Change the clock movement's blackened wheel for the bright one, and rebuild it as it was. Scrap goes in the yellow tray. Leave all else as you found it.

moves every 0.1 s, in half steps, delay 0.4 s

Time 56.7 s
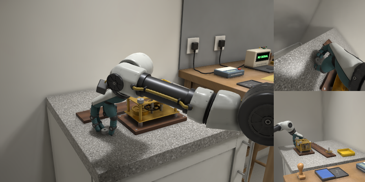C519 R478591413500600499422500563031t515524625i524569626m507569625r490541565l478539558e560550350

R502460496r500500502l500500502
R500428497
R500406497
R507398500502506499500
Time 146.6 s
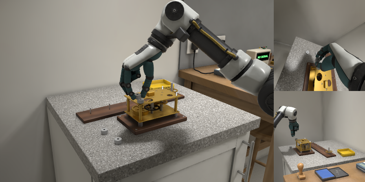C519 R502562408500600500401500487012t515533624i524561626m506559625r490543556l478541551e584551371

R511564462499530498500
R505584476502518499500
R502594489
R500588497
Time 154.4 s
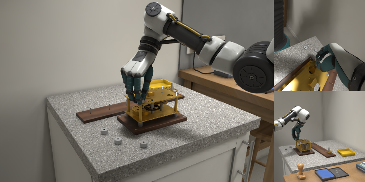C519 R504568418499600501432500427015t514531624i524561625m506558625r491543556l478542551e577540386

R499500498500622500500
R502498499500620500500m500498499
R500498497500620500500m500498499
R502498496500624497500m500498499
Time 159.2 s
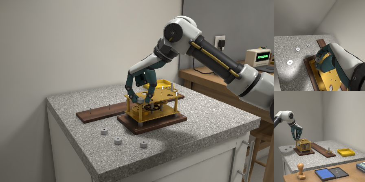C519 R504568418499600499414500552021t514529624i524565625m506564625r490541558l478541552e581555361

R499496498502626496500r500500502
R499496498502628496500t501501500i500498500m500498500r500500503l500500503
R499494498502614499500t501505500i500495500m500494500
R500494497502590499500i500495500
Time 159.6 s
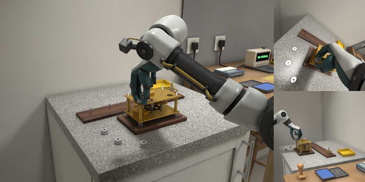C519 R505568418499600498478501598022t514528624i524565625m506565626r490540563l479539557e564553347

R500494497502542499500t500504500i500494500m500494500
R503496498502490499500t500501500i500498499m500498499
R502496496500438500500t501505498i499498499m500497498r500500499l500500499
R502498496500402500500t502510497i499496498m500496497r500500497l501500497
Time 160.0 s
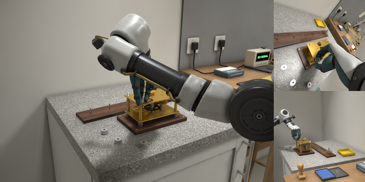C519 R504568418499600500553501585016t515531624i524562626m506562626r490540566l479539560e551544351

R502496496500380500500t501512496i499494498m500496498
R503496498500374500500t500510497r500500497l501501497
R502496499500372500500t499510497i498493498m500495498r500500497l501501497
R502496499501372502500
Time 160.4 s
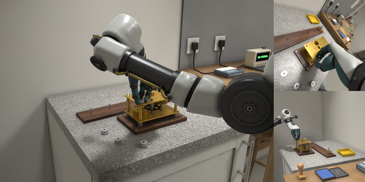C519 R504568418500600500543500590014t516532624i524561626m506560625r490540565l478539559e556548348

R500496497501376502500r500500497l500500498
R500496497501378502500
R500496497498382501500r499500497l500500498
R500496497498382501500
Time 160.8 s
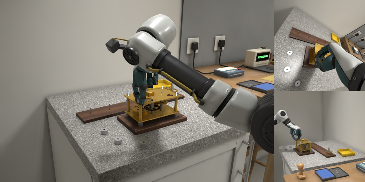C519 R504568418501600499464501593013t516533624i524561626m506559625r491540561l479540555e571555351

R500496497498382501500
R500496497498380501500i499493498r500501499l500501499
R500496497497376500500
R500496497497372500500
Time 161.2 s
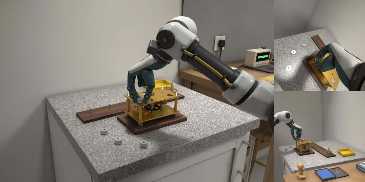C519 R504568418500600500408500539013t516533624i524561626m506560625r490540558l479540553e586553369

R500494497497380500500r500501499l500501499
R502494496498398501500
R502494496498434501500t500506498i499496499m500497499
R502494496500488500500t500502500i500499500m500499500l500499500
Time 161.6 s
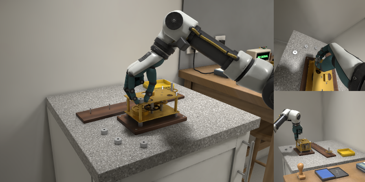C519 R504568418501600501407501462012t515533624i524560626m506560625r490541557l478541552e582543384

R503496498500542500500t500499500i500502500m500502500r500499501l500499501
R503496498503588500500t500497500i500504500m500504500
R505496496502612499500
R502496496500624500500
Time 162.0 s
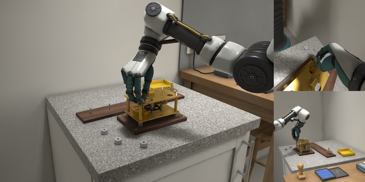C519 R504568418500600499444500417013t515532624i523560626m506560625r490542556l478542551e571536386

R499498496501626502500t500501500
R498498497501624502500t500501500
R498496497501620502500m500499499
R499496496501618502500i500501500m500501500
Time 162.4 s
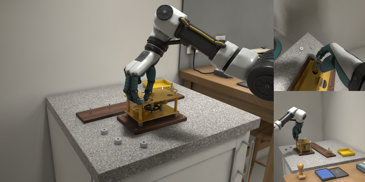C519 R505568418501600500405501470021t515529624i524564626m506565626r490541557l478541552e586545382

R499496496502616499500t500499500r500500503l501500502
R500498497500620497500r500499504l501499505
R499498498500622497500r500500507
R498498497500626497500
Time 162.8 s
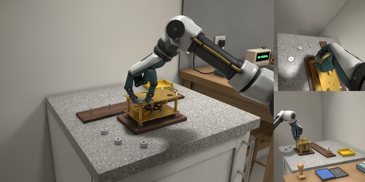C519 R505568418500600499408500538020t515530624i524564626m506564625r490541557l478541552e584554365

R496496495500628497500l500500502
R496496495500628497500t500499500r500500502l500500502
R498496497502626496500t500503500i500495500m500496500l500499502
R500496497502610496500t500504501i500494500m500495500
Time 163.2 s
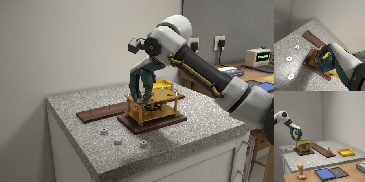C519 R505568418499600499462501592021t515529624i524565626m506565625r490540563l479540557e568554349

R500494497502586499500i500494500m500495500
R502496496500550500500t500502500i500498499m500495500
R502496496500524500500t501502499i500497499m500499499
R502496496t501507498i499496499m500498499
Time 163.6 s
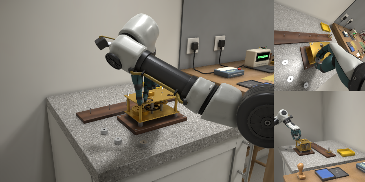C519 R504568418500600500543501591018t515530624i524563626m506563625r490540566l478539559e552545350

Rt502511497i499494499m500497498r500500497l501501498
Rt501514496i499493498m500495498
Rr500500497l501501497
Ri498492497r500500497
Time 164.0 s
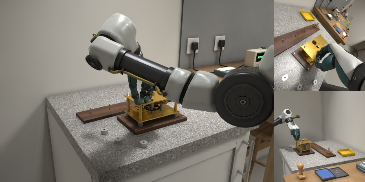C519 R504568418500600500568500573015t515531625i524560626m506560625r490540566l478539559e549542352

Rt502510497i498493497m499496498l500500498
Rt502509498i498494498m499497499r500500497l500500498
Rr500500497l500500498
Rl500501498
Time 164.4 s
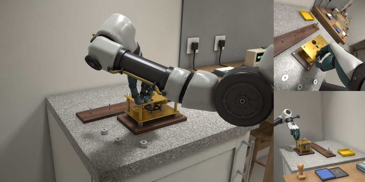C519 R504568418500600500568500573012t514533624i524560626m506559625r490540561l479540556e549542352

Rr500501498l500501498
hold
R502494496500490500500
R502494496500470500500t501509497r499501499l500501499
R502496496500440500500
R503496498500408500500
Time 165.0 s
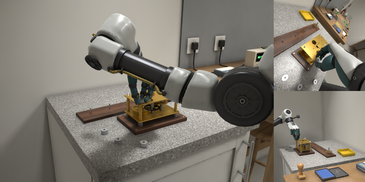C519 R504568418500600500568500573013t515532625i524560626m506559625r491541558l479541553e549542352

R503496498500386500500r500501499
R503496498501376502500t500510498i499493498
R502496499501374502500t500511497i499492497r500501499
R502496499501372502500t500512496i499491497m500496498l500500499
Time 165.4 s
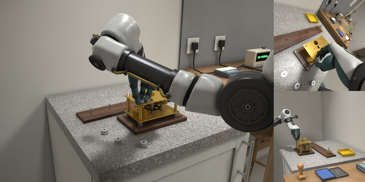C519 R504568418500600500548500588013t515533624i524561626m506559625r490542557l478542552e555547348

R500496497500374500500t500512496
R500494497500378500500
R500494497500382500500
R500496497498384501500
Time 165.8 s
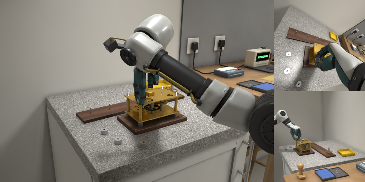C519 R505568418500600500469500595012t515533624i524561626m506559625r490542556l478542552e570555350

R502496496498382501500
R502496496497380500500
R502496496497378500500
R500494497497374500500
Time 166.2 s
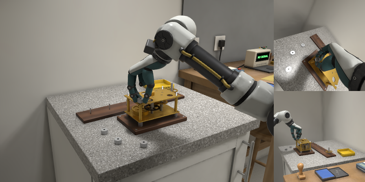C519 R505568418501600501407500536011t514534624i525560626m506559625r490543556l478542551e585553367

R502494496496374501500
R501494494496392501500
R501494494498418501500t502508498i498493498m500496499
R504494495500472500500t501503499i499498499m500499499
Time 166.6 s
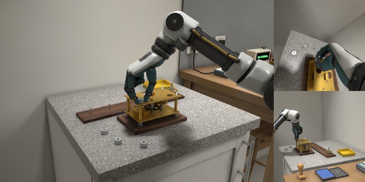C519 R504568418501600501405501468011t513534624i525560626m506559625r490543556l478542551e583544383

R504494495500524500500t501500500i500502500m500501500
R505496496500576500500t500498500i501504500m500504500
R505496496500608500500t501497500i501505500m500505500
R503496498500626500500i500504500
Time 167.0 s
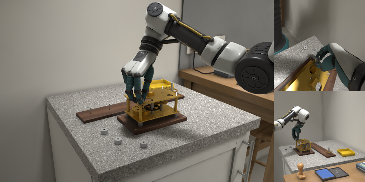C519 R504568418500600500443500418012t513533624i524560626m506559625r490543556l478542551e571536386

R500496497500628500500
R498496497501624502500
R496496495501620502500
R498496497501618502500r500498502l500499501
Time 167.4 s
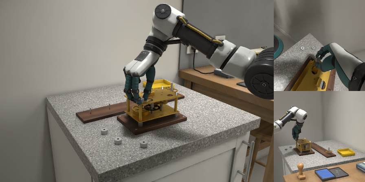C519 R505568418501600500411500455020t513530624i525564625m505564625r490543556l478542551e585544383

R499496496500618500500t501500500r500498506l501498505
R500498497502620499500i499500500m501500500r500500505l500499504
R500496497502622499500t501499500r500500503l501498504
R499496496502626499500r500500502l501499504
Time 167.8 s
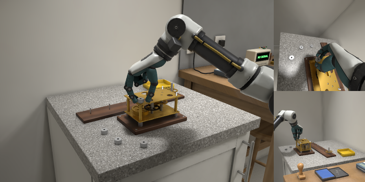C519 R505568418500600499405500532022t514529624i525566626m505565625r490543556l478542551e584554366

R498496497502628499500r500500502l501499504
R498496497500630497500r500500502
R499496498500630497500r500500502
R499494498502618499500t500505500i500494500m500496500r500499503l500500501
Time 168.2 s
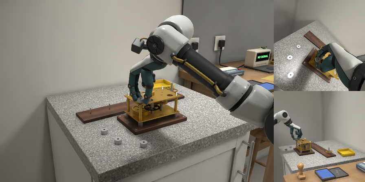C519 R505568418499600499456501590022t515529624i524566626m506565625r490541561l478539556e569554349

R499494498503594498500
Ri500494500m500496500
R503496498502496499500t500499500i500499499m500496500
R503496498500442500500m500495500
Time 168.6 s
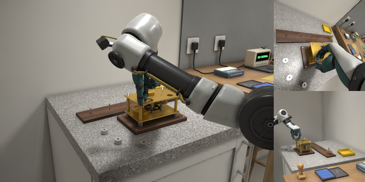C519 R505568417499600499537501593022t515528624i524566626m506565625r490541564l479539559e554546349

R502498496498404501500t501503499i499497499m499500500
R502496496498380501500t501508498i499495499m500500499r500500499l500500499
R500496497500372500500t501512497i499492499m500497498r500500497l501500497
R500496497503374500500t501511497i499491498m500496498
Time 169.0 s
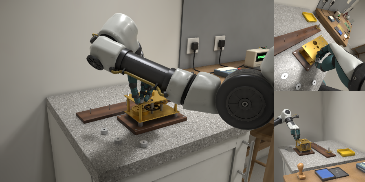C519 R504568418500600500558500582016t514530625i524561625m506560625r490540566l479539560e552545350

R500496497501374502500i498490497r500500497l501501497
R500496497501374502500r500500497l501501497
R500496497500378500500r500500497
R499496496500382500500r500500497l500500498
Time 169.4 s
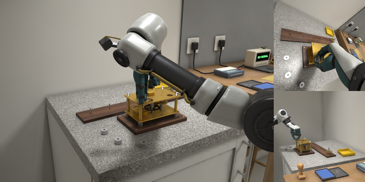C519 R505568418500600499485501599013t515533624i524562626m506559625r490540564l479539558e566553348

R501498494498384501500
R501498494497384500500r500501497l500500498
R502498496497380500500
R502496496497374500500
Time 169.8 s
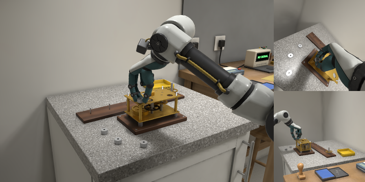C519 R505568418500600500418500558012t514533624i524561626m506559624r490540561l479540555e582554364

R502496496497374500500t503510498r499501499l500501499
R502496496497380500500
R504496495497398500500
R504496495498422501500t504510497r500501499l500501499
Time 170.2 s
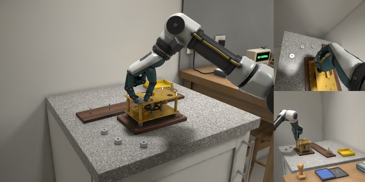C519 R504568418500600501401501483012t513533624i524561626m506559624r490541558l479540552e586545381

R504496495500456500500
hold
hold
R505496496499504498500m500498499r500501499
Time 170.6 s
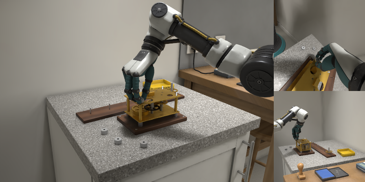C519 R504568418500600500438500422012t513533624i524561626m506559624r490541557l478541552e571536387

R505496496499524498500t502505499i500496499m500499500
R505498496500550497500t500499500i500501500m500501500r500499500
R505498496500584497500t500498500i500503500m500502500r500499501
R505498496502610499500t501496500i499505500m500504500
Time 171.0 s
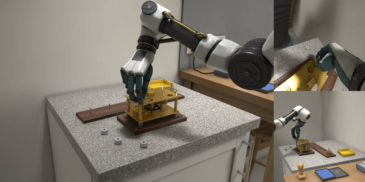C519 R504568418499600500449500414012t514532624i523560626m506558624r490542556l478542551e569535387

R505498496500626500500
R503498498500630500500i500502500
R500496497500628500500
R498496497501622502500m500499499
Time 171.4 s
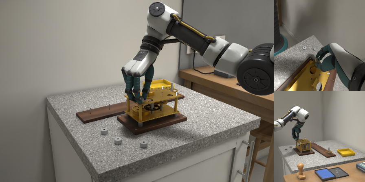C519 R504568418501600500421500439017t513530624i524562626m506561625r490542556l478542551e581542385

R498496497501620502500m500498499
R499496498501618502500
R502496499502620499500
R500496497502624499500
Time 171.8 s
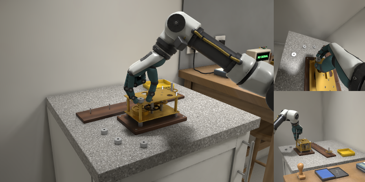C519 R505568418501600499401501516022t514528624i523565626m506564625r490542557l478542551e586552371

R500496497502628499500
R498496497502630499500
R499494498502628499500i500501500m500501501r500499502l500499503
R499494498502630499500t501502500i500498500r500499506
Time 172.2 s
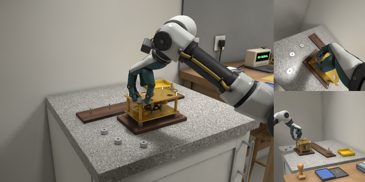C519 R505568418499600499440501580022t514528624i523565626m506563624r490542557l478542551e573555352

R499494498503616498500t501506500i500494500m500497501r500499509l501498508
R499494498502592496500m500495500
R500494497502544499500t500505500i500493500m500495500
R503494498500490500500t500500499i500499499m500495500
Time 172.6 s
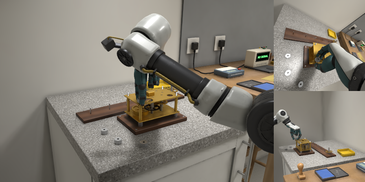C519 R505568417499600499519501598022t514528624i523565626m506563625r490541558l478541552e557548348

R502496496500438500500t501505499i500497499m500498499
R502496496500400500500t501510497i499495498m500497498r500500498l500500498
R502496496500382500500t501512497i499493498r500500497
R502496499501374502500t500509498l501500497
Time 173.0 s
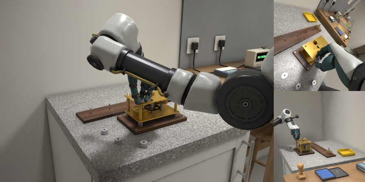C519 R504568418500600500563500578014t514531625i524560627m506560626r490540566l479539559e550543351

R502496499501372502500i498492497m500497498r500500497
R502496499501372502500t500510497i498491497m500496498r500500497l501501498
R500496497500374500500l500500498
R500494497500378500500r500500497l500500498
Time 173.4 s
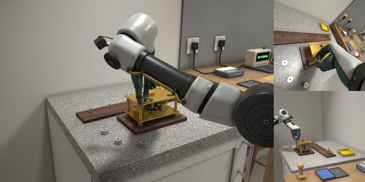C519 R505568418500600499505501600012t516533624i524561626m506559625r490540564l479539558e563552347

R500496497500382500500l500500498
R500496497498384501500
R502496496498384501500r500501497l500501498
R502496496498380501500
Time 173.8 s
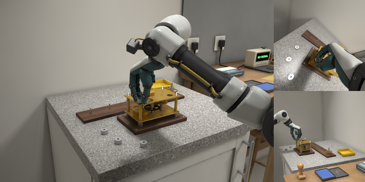C519 R505568418501600500429500571012t515534624i524561626m506559625r490540561l479540555e579555359

R502496496497374500500
R500496497497372500500
R502494496497378500500t502510497m500495498r499501499l500501499
R501494494498400501500
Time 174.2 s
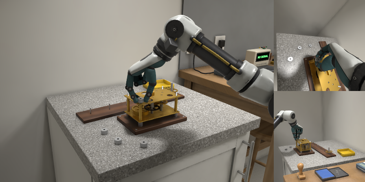C519 R505568418500600501400500502012t514534624i524561626m506559625r490541558l479540552e587548378

R502494493498434501500t502507498i499495498m500497498
R504494495499488498500t500502500i500499500m500499500r501500500l500499501
R505496496499542498500t500499500i500502500m500502500r501499501
R505496496502588499500t500498499i500505500m500504500
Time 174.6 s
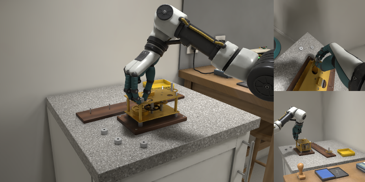C519 R504568418500600500429500430012t514533624i524561626m506559625r490542556l478541551e574538386

R505498496500614500500t501497500i500505500m500505500
R503496498500626500500m500503500
R500496497500628500500
R498496497501624502500
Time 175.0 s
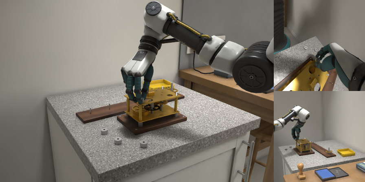C519 R504568418500600500424500435016t514531624i524562626m506561625r491541557l478540552e578540386

R498496497501622502500
R499496498501620502500
R500496497500620500500r500499502l500500502
R500498497502620499500r499499506l500499503
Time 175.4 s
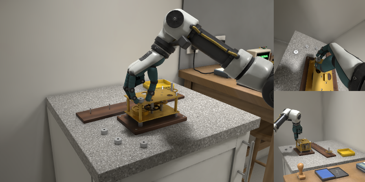C519 R505568418501600500400501499022t514528625i524566626m506565625r491541557l478540552e588550375

R500496497502626499500i499500500m500501500
R499496496500630497500t501500500l501498503
R498496497500630497500i500499500r500500502l501499503
R498496497503628498500r500500502
